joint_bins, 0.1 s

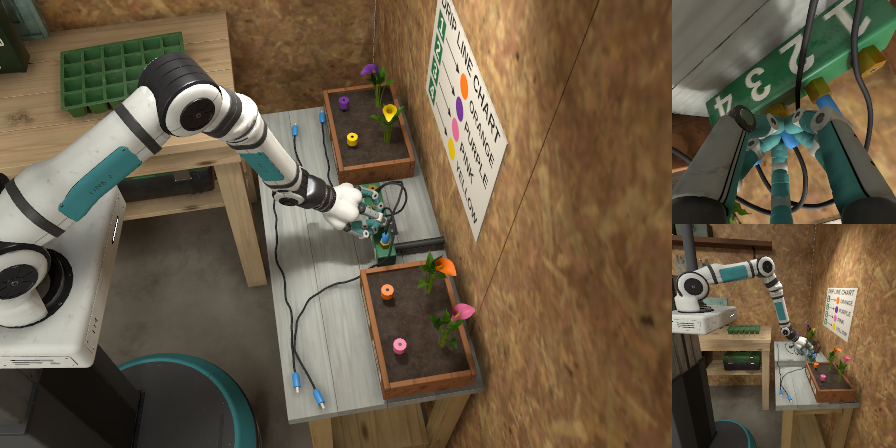R joints -38 66 95 44 -32 -21, 644 335 85, 73 9 -68, 67 13 73, 15, tips 0 -12 143, 12 -4 143, 14 10 145, -14 10 145, -11 -3 143. Torso joints 871. Base. Camera 573 -483 1342, -1 54 -84, 100 0 -2

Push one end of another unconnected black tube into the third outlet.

128 124 132 124 128 133 55 128 126 128 128 128 128 128 129 128 128 129 129 128 128 128 128 128 128 128
